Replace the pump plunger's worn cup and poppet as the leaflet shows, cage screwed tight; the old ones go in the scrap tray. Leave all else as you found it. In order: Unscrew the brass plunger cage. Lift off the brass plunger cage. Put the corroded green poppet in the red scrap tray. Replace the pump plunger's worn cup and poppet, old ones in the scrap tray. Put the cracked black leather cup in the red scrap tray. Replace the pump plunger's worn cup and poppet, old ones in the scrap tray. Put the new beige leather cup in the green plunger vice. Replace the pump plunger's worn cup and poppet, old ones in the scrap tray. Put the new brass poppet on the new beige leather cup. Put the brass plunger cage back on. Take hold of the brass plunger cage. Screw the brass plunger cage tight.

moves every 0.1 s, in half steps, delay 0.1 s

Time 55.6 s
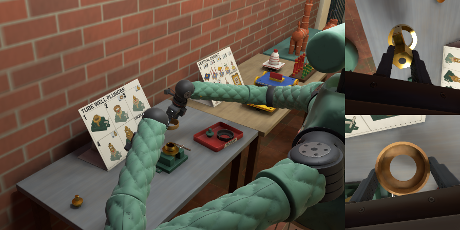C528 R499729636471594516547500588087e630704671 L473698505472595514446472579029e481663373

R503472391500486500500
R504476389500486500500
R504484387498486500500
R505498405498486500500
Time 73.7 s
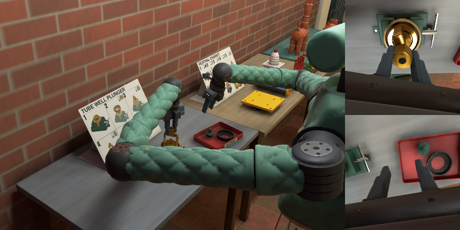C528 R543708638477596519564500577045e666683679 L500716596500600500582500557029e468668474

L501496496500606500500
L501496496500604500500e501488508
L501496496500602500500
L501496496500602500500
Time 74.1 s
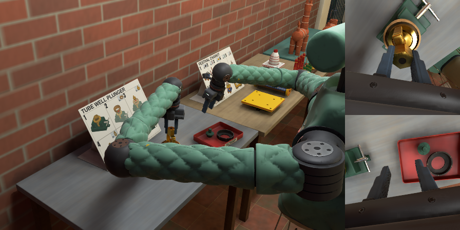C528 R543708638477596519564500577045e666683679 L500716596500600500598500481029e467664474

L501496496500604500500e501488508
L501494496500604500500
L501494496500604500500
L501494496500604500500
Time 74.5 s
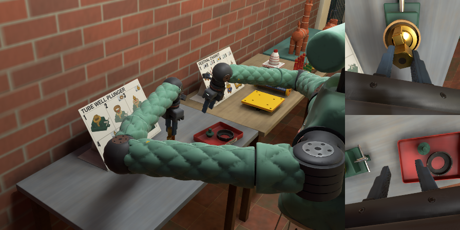C528 R543708638477596519564500577045e666684679 L501716596500600500556500417029e467661474

L501494496500602500500e502492511
L501494496500604500500
L501494496500606500500e501492506
L500494498500604500500
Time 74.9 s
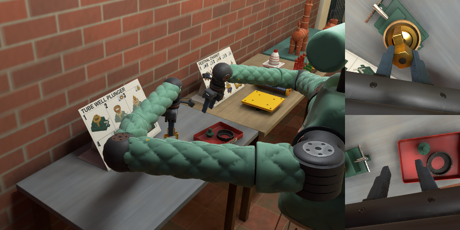C528 R543708638477596519564500577045e666683679 L501716596500600500482500402029e467659474

L500494498500604500500e502492511
L500494498500604500500
L500494498500604500500
L500494498500596500500e502492511
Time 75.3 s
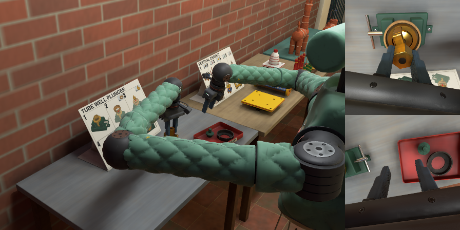C528 R543708638477596519564500577045e666683679 L501716596500600500417500444029e467657474

L500494498500560500500
hold
hold
hold
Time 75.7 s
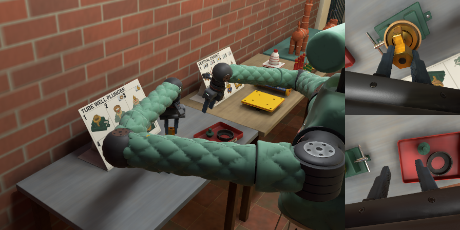C528 R543708638477596519564500577045e666683679 L500716596500600500403500477029e467656474

L500496498500500500516
hold
hold
hold
L503498496500476500500
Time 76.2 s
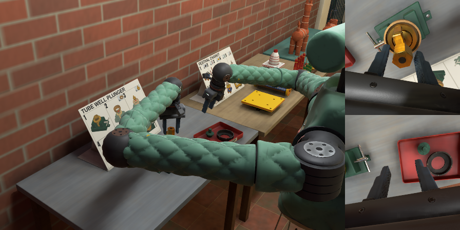C528 R543708638477596519564500577045e666683679 L500716596500600500403500477045e467655474

L503498496500432500500
L500498498502402500500
L500496498502396500500e503512507
L501496496500394500500
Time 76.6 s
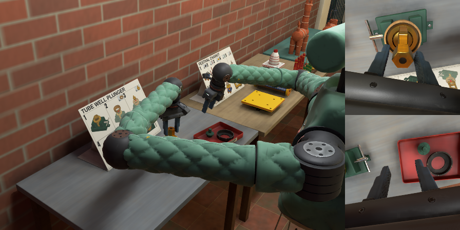C528 R543708638477596519564500577045e666684679 L500716596500600500421500439045e467657474

L503496496500392500500
L503498496500394500500e504516511
L500496498500392500500
L500496498500394500500e504514511
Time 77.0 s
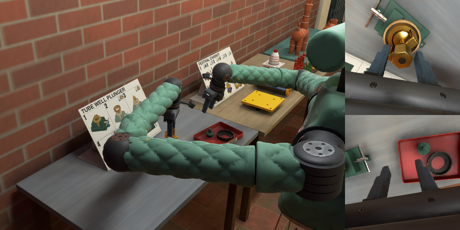C528 R543708638477596519564500577045e666683679 L501716596500600500490500401045e467659474

L502498498500390500500
L501498496500394500500e504518509
L501496496500394500500
L500496498500394500500e504516509
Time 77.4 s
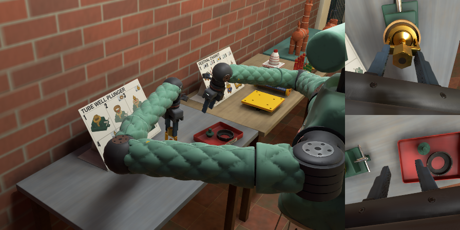C528 R543708638477596519564500577045e666683679 L501716596500600500564500424045e467662474

L502498498500392500500
L503498496500392500500e504516509
L501496496500394500500
L500494498502392500500
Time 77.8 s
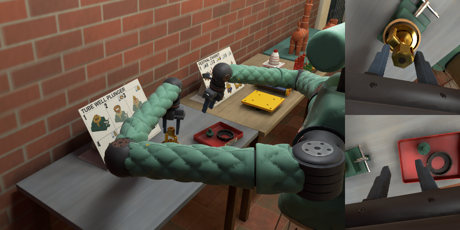C528 R543708638477596519564500577045e666683679 L501716596500600500600500493045e468664474

L500496498502394500500e505520507
L501498496500394500500
L501498496500392500500
L502498498500392500500e506524509
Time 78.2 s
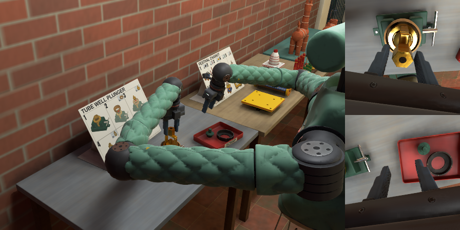C528 R543708638477596519564500577045e666683679 L500715596500600500574500567045e468668474

L502496498500394500500
L502498498500392500500e506520509
L501498496502394500500
L501494496502392500500
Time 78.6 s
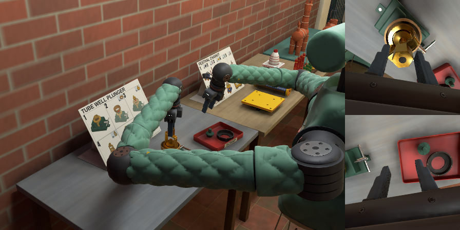C528 R543708638477596519564500577045e666683679 L501716596500600500503500600045e469672474

L501496496500392500500e507524507
L502498498500416500500
L502496498500458500500
hold
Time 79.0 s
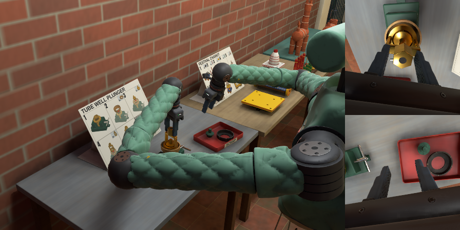C528 R543708638477596519564500577045e666683679 L500715596500600500435500576045e470676474

hold
L500498498
L500498498500502500460
L500498498500500500460
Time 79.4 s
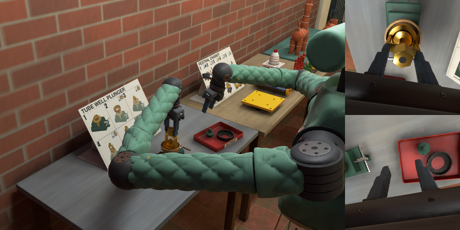C528 R543708638477596519564500577045e666683679 L500715596500600500431500573045e470677474

L500496498500500500461
hold
L501496496502524500500
L501496496502566500500
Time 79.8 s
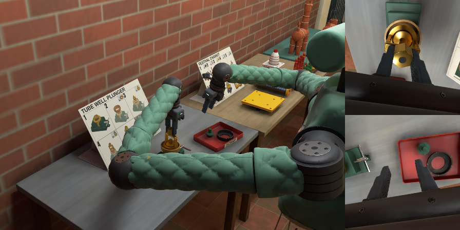C528 R543708638477596519564500577045e666683679 L500715596500600500433500574029e470677474

L501496496500596500500e497480506
L501498496500608500500
L502498498500608500500
L500498498500608500500e499482508
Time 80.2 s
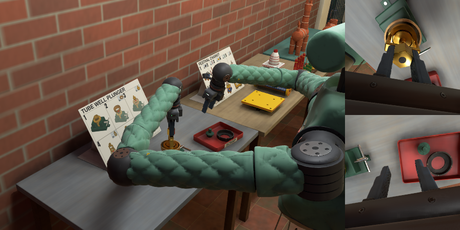C528 R543708638477596519564500577045e666683679 L500715596500600500497500600029e469673474

L501498496500606500500
L501498496500608500500
L501498496500606500500e499484506
L501498496500608500500
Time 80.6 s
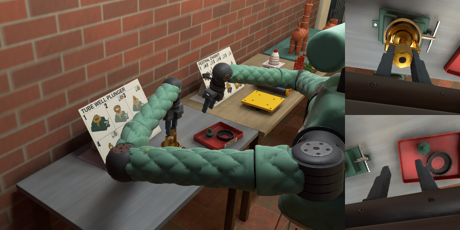C528 R543708638477596519564500577045e666683679 L500716596500600500570500571029e468669474

L501498496500608500500
L501498496500608500500e501488508
L503498496500606500500
L503498496500606500500
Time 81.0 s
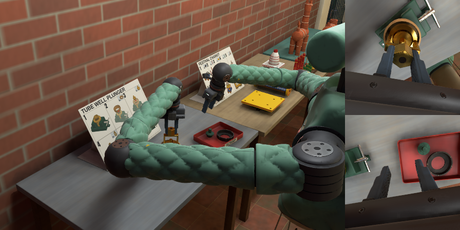C528 R543708638477596519564500577045e666683679 L500716596500600500600500498029e467665474

L503498496500606500500e501494506
L501498496500608500500
L501498496500608500500e501492506
L501498496500606500500
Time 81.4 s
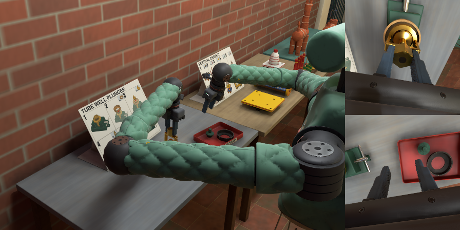C528 R543708638477596519564500577045e666683679 L500716596500600500568500427029e467662474

L503498496500608500500e502494511
L503498496500606500500
L503498496500606500500e502494511
L501498496500606500500
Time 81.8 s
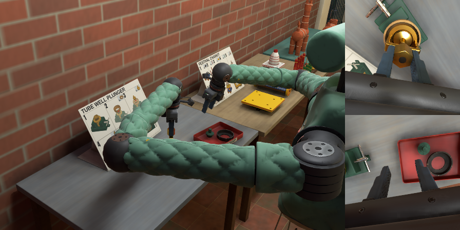C528 R543708638477596519564500577045e666683679 L500716596500600500495500400029e467660474

L501498496500608500500e502492511
L501498496500608500500
L503498496500606500500
L503498496500604500500e503500509
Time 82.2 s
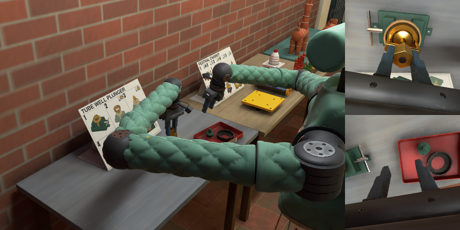C528 R543708638477596519564500577045e666683679 L500716596500600500424500435029e467657474

L503498496500580500500
L503498496500540500500
hold
hold
